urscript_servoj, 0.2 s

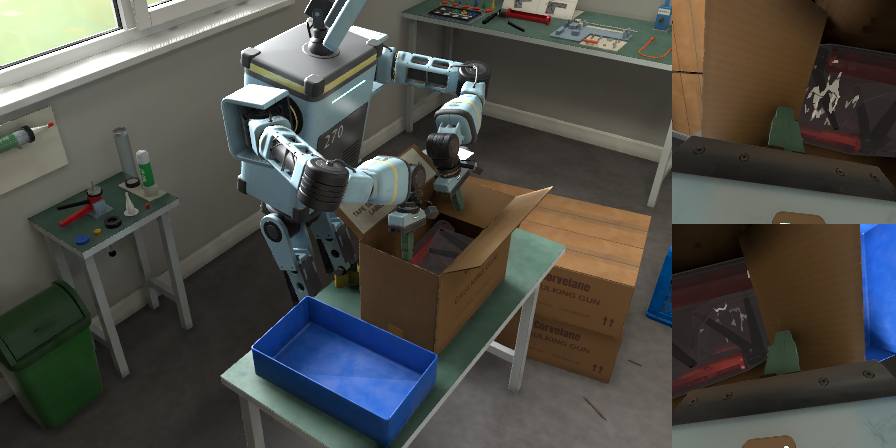R joints 104 34 -113 117 -109 85 90, 402 -189 247, 17 -27 -95, -9 -96 26, 0. L joints 96 21 -101 107 -111 90 83, 425 83 254, 22 19 -96, -7 -97 -21, 0. Torso joints 506. Base. Camera 1005 -1401 1293, -46 68 -57, 84 54 -3
servoj([1.8123, 0.5936, -1.9708, 2.0423, -1.8951, 1.4818, 1.5776]) # right
rq_move(255) # right
servoj([1.6719, 0.3608, -1.7652, 1.8601, -1.9408, 1.5654, 1.4451]) # left
rq_move(255) # left
set_torso([0.506])
set_base([0.000, 0.000, 0.0000])

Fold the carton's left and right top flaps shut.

servoj([1.7854, 0.5743, -2.0427, 1.9932, -1.9233, 1.5258, 1.5599]) # right
servoj([1.6460, 0.3401, -1.8555, 1.8018, -1.9821, 1.6112, 1.4252]) # left
set_base([0.000, 0.000, -0.0002])
